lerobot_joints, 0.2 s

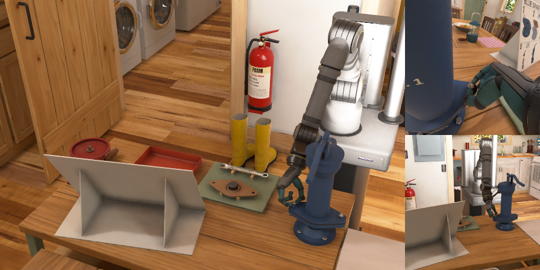R joints -2 24 -13 130 -21 -21 70, 509 -40 75, 34 43 -84, 74 -67 -5, 4, tips 14 27 91, 15 50 91, 5 36 62. Torso joints 565. Base. Camera 1649 198 1035, -77 -36 -53, -41 91 -2
{"j1.pos": -1.6, "j2.pos": 24.1, "j3.pos": -12.9, "j4.pos": 129.8, "j5.pos": -21.2, "j6.pos": -20.6, "j7.pos": 69.7, "grip.pos": 5, "thumb_x.pos": 14.4, "thumb_y.pos": 26.6, "thumb_z.pos": 90.6, "index_x.pos": 15.2, "index_y.pos": 50.4, "index_z.pos": 91.4, "middle_x.pos": 5.4, "middle_y.pos": 36.1, "middle_z.pos": 62.2, "t1.pos": 564.7, "forward.pos": 0.0, "left.pos": 0.0, "turn_left.pos": 0.0}

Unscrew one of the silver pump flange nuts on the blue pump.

{"j1.pos": -0.2, "j2.pos": 24.6, "j3.pos": -12.0, "j4.pos": 129.0, "j5.pos": -24.5, "j6.pos": -20.8, "j7.pos": 69.4, "grip.pos": 5, "thumb_x.pos": 14.4, "thumb_y.pos": 26.7, "thumb_z.pos": 90.5, "index_x.pos": 15.2, "index_y.pos": 47.4, "index_z.pos": 90.9, "middle_x.pos": 5.3, "middle_y.pos": 36.2, "middle_z.pos": 62.5, "t1.pos": 564.5, "forward.pos": 0.1, "left.pos": 0.0, "turn_left.pos": 0.0}
